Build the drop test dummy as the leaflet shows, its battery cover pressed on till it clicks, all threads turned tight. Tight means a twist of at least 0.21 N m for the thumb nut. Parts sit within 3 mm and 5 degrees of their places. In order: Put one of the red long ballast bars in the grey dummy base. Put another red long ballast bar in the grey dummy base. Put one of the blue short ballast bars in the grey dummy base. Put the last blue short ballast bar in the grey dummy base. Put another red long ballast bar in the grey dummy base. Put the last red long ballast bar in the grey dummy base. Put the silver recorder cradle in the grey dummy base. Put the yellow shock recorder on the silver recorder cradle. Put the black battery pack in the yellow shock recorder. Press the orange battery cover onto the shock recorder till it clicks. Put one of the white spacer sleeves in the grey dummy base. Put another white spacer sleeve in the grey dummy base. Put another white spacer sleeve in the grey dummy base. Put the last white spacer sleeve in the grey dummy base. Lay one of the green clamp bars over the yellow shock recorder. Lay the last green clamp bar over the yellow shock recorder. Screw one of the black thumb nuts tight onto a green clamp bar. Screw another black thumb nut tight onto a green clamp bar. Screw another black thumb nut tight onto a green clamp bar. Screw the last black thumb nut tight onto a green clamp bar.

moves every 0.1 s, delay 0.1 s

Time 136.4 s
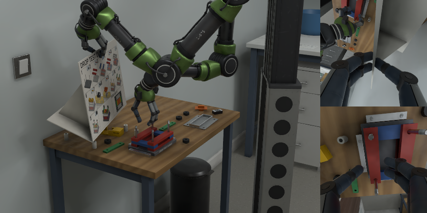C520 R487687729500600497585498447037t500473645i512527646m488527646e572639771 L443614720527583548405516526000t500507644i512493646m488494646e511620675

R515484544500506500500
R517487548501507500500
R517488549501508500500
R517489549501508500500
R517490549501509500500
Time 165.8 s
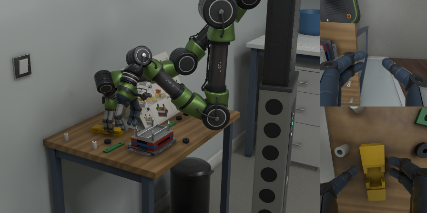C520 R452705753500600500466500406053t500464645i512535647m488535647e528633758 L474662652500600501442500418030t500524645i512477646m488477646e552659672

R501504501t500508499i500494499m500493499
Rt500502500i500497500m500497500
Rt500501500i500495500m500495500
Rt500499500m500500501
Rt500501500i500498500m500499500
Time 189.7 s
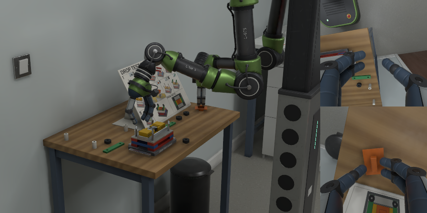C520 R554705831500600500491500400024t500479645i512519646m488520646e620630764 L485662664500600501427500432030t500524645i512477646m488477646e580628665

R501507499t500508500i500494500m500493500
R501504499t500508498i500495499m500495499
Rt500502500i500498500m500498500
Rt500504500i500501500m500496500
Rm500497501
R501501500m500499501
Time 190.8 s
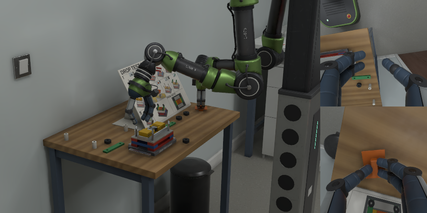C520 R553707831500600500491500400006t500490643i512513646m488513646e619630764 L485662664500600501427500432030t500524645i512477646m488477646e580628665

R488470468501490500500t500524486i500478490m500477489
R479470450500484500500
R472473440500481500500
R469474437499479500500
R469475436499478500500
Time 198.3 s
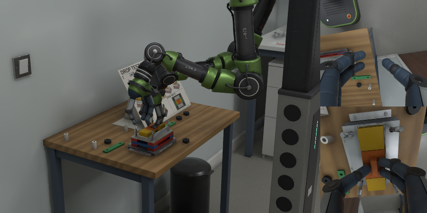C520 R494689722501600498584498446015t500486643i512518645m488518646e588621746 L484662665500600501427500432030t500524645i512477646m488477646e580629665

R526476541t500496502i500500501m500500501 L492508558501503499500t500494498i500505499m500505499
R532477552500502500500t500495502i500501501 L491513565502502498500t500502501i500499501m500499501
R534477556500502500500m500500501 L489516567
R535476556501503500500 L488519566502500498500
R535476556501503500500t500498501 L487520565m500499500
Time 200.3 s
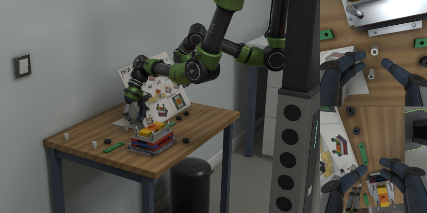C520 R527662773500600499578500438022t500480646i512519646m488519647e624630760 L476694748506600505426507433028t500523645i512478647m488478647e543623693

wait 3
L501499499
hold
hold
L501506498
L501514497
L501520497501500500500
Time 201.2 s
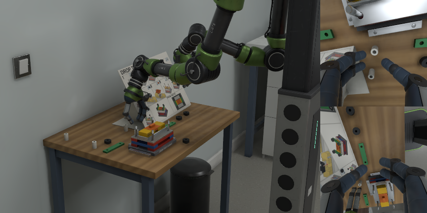C520 R527662773500600499578500438022t500480646i512519646m488519647e624630760 L476695748506600505426508433028t500523645i512478647m488478647e543623693

L501522498
L501521499
L501520499
L501516499
L501512499t500496500i500504500m500504500
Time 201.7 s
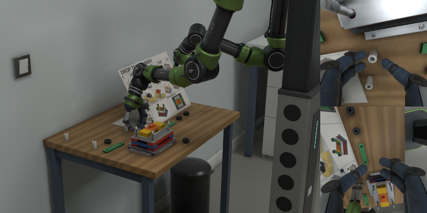C520 R527662773500600499578500438022t500480646i512519646m488519647e624630760 L476703747506600506426508433028t500523645i512478647m488478647e541623694

L501507500i500505500m500505500
L501504500t500495500i500505500m500505500
Lt500495500i500505500m500505500
Lt500495500i500505500m500505500
Lt500497499i500503499m500503499
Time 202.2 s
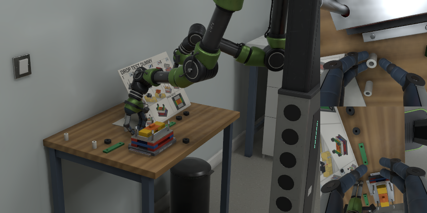C520 R527662773500600499578500438022t500480646i512519646m488519647e624630760 L476707747506600506426508433017t500517645i512484647m488483647e541622695

Lt500489496i500509497m500509497
Lt500498499i500502499m500502499
Lt500495499i500504499m500505499
L501494499t500491497i500507498m500508498
L501485499t500490496i500508497m500509497
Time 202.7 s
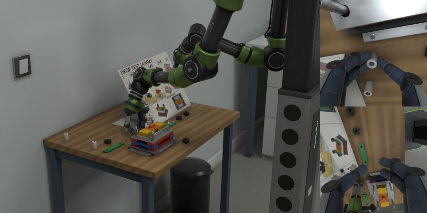C520 R527662773500600499578500438022t500480646i512519646m488519647e624630760 L476707748506600506426508433009t500513644i512488646m488487646e541622695

L502469497
L502452493501499500500t500492497i500507498m500507497
L504440487t500494498i500506499m500506498
L507435481500500500500i500505498
L512439472t500495498i500505498m500505498
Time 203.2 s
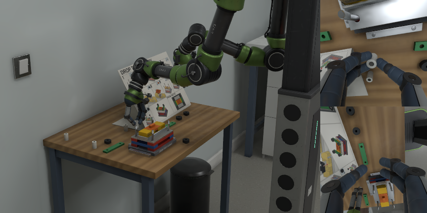C520 R527662773500600499578500438022t500480646i512519646m488519647e624630760 L477694746505600507427509433007t500512644i512489646m488488646e544625690

L519449461499502499500t500496499i500503499m500504499
L524465450499503499500t500497499m500503499
L528482442499504499500i500502499
L528497437499504499500t500498499m500502499
L526508435500503499500i500501499
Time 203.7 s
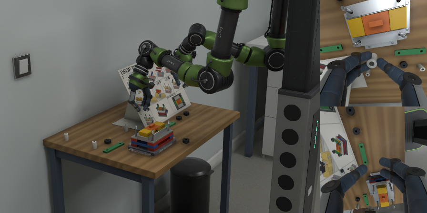C520 R527662773500600499578500438022t500480646i512519646m488519647e624630760 L484675730506600506425509435008t500513645i512488646m488488646e555629677

L522512440500503499500
L518512451500503499500t500497499i500502499m500503499
L513508466499503499500t500496499i500504499m500504499
L507504481t500495498m500505498
Li500504499
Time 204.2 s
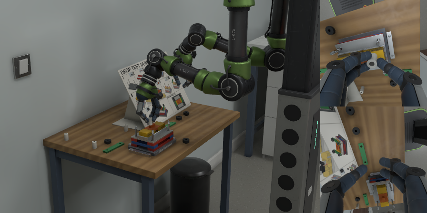C520 R527661773500600499578500438022t500480646i512519646m488519647e624630760 L492679707508599506422510438008t500513645i512488646m488488646e571630663

hold
Lt500496499m500504499
hold
Li500503499
Lt500496499m500503499
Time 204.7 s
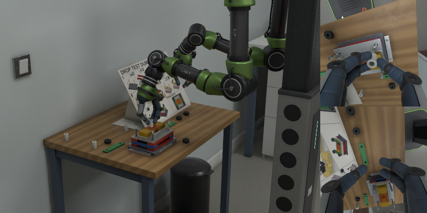C520 R527662773500600499578500438022t500480646i512519646m488519647e624630760 L493679705508600505421510439008t500513645i512489646m488488646e572629662

L503501498500500501500t500498499i500502499m500502499
L506504493500501502500i500501499
L508506491500501503500t500499500i500501500m500501500
L506506493t500498499m500502499
L504505496t500496499i500503500m500503499
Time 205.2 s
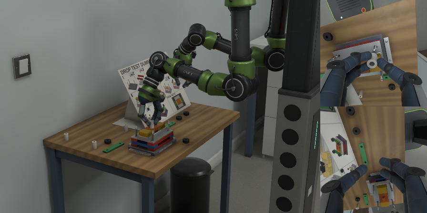C520 R527662773500600499578500438022t500480646i512519646m488519647e624630760 L494680704507600505421508439009t500513645i512488646m488488646e574629661

L501504499
L501505500t500497499i500502499
L501505500t500498499m500502499
L501509500t500499499i500501499
L501516500t500499500m500501500
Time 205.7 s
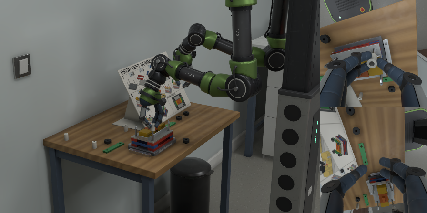C520 R527662773500600499578500438022t500480646i512519646m488519647e624630760 L495683703506600505421508440008t500513645i512488646m488488646e575629660

L501522500
L501525500t500496499i500503499m500503499
L501522500
L501516500
L501509500t500499500i500501500m500501500
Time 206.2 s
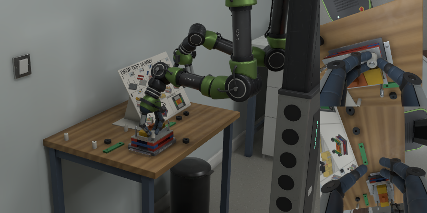C520 R527662773500600499578500438022t500480646i512519646m488519647e624630760 L495691703506600505421508440008t500513645i512488646m488488646e575629660

Lt500501500i500499500m500499500
L501500499t500502500i500498500m500498500
Lt500503500i500497500m500497500
Lt500504500i500496500m500496500
L501499500t500505500i500495500m500495500
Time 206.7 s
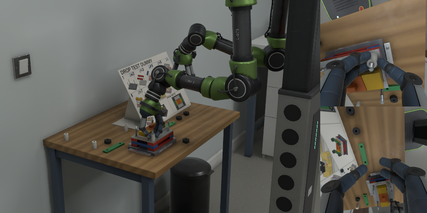C520 R527662773500600499578500438022t500480646i512519646m488519647e624630760 L495693703506600505421508440012t500515645i512487646m488486647e575629660

hold
Lt500502500m500498500
hold
hold
L501489500
L498479500
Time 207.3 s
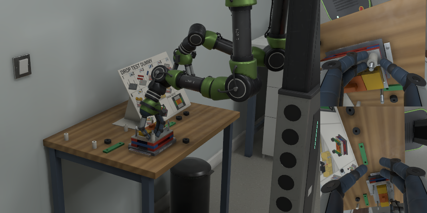C520 R527662773500600499578500438022t500480646i512519646m488519647e624630760 L495693703506600505421508440021t500520645i512482646m488481647e575629660

L485467504500499500500
L469463509500498500500t500503500i500497500m500497500
L450470513500497500500
L436481515500496499500
L428492515
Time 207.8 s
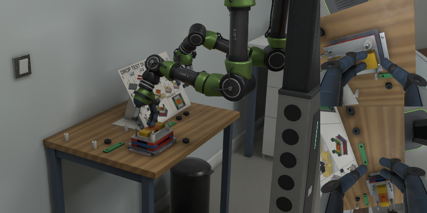C520 R527661773500600499578500438022t500480646i512519646m488519647e624630760 L486682705505600506422508438025t500522645i512480646m488480647e569630665

L425499515500497500500
L426504516
L428510517500498501500
L431519517500498501500
L436529516500498501500
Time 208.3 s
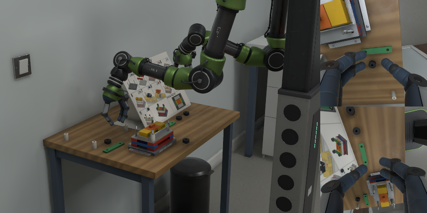C520 R527662773500600499578500438022t500480646i512519646m488519647e624630760 L456682712507600506424509435027t500523645i512479646m488479647e542626679

L449532511500498501500
L463530506500498501500
L480520501
hold
hold
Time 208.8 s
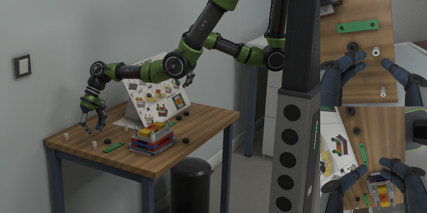C520 R527662773500600499578500438022t500480646i512519646m488519647e624630760 L435693716507600505426509433027t500523645i512479646m488479647e521616689

hold
hold
hold
hold
L500507501
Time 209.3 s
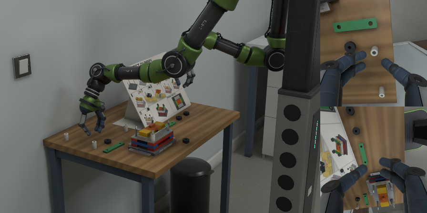C520 R527662773500600499578500438022t500480646i512519646m488519647e624630760 L434694716506600506426508433027t500523645i512479646m488479647e520616689

L500514500
L500520500
L500522500
L501522500
L501520500
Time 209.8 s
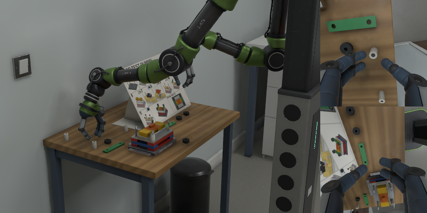C520 R527662773500600499578500438022t500480646i512519646m488519647e624630760 L434700716506600505426508433027t500523645i512479646m488479647e518614690

L501516500
L501511499t500496500i500504500m500504500
L501506500t500495500m500505500
L502504500t500495500i500504500m500505500
Lt500495500i500505500m500505500
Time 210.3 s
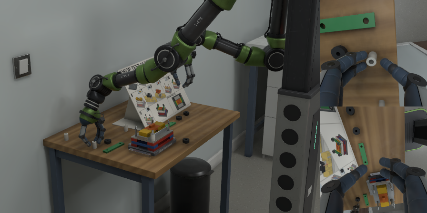C520 R527662773500600499578500438022t500480646i512519646m488519647e624630760 L434707716506600506426508433022t500520645i512481646m488481647e514611692

Lt500495500m500505500
Lt500499500i500500501m500501500
Lt500494497i500504498m500505498
Lt500499500i500502500m500501500
Lt500496499i500503499m500503499
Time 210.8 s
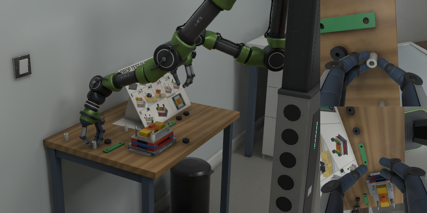C520 R527662773500600499578500438022t500480646i512519646m488519647e624630760 L434707716506600506426508433012t500514645i512485647m488487646e513610692

Lt500492497i500506498m500506498
Lt500486494i500511496m500510496
L502498499t500489495i500509496
Lt500491497i500509497m500508497
Lt500493497i500508497m500507497
